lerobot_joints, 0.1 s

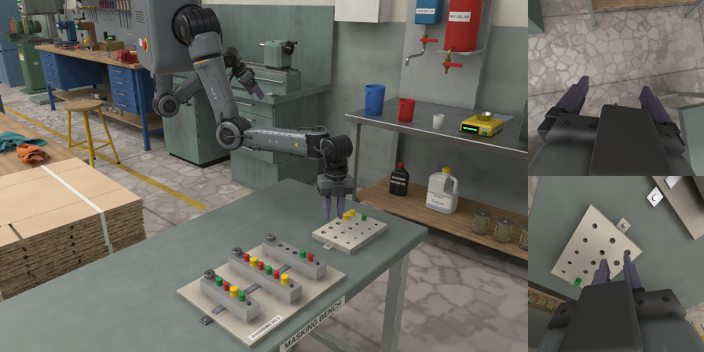R joints 6 14 51 81 31 -98 27, 280 -655 904, 0 0 -100, -94 33 0, 28. L joints -9 -5 4 135 -45 -92 39, 430 202 1085, 57 1 -82, 0 -100 0, 94. Torso joints 577. Base. Camera -405 -1616 1526, 40 83 -39, 90 -44 -2
{"right_j1.pos": 6.4, "right_j2.pos": 14.3, "right_j3.pos": 50.6, "right_j4.pos": 81.3, "right_j5.pos": 31.1, "right_j6.pos": -97.6, "right_j7.pos": 26.7, "right_grip.pos": 30, "left_j1.pos": -9.3, "left_j2.pos": -5.2, "left_j3.pos": 4.1, "left_j4.pos": 135.2, "left_j5.pos": -45.0, "left_j6.pos": -91.8, "left_j7.pos": 38.6, "left_grip.pos": 100, "t1.pos": 577.2, "forward.pos": 0.0, "left.pos": 0.0, "turn_left.pos": 0.0}

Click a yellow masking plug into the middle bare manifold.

{"right_j1.pos": 8.8, "right_j2.pos": 14.3, "right_j3.pos": 41.9, "right_j4.pos": 79.7, "right_j5.pos": 37.4, "right_j6.pos": -97.5, "right_j7.pos": 37.8, "right_grip.pos": 30, "left_j1.pos": -9.3, "left_j2.pos": -5.3, "left_j3.pos": 4.1, "left_j4.pos": 135.2, "left_j5.pos": -45.0, "left_j6.pos": -91.7, "left_j7.pos": 38.5, "left_grip.pos": 100, "t1.pos": 577.2, "forward.pos": -0.1, "left.pos": 0.0, "turn_left.pos": 0.0}
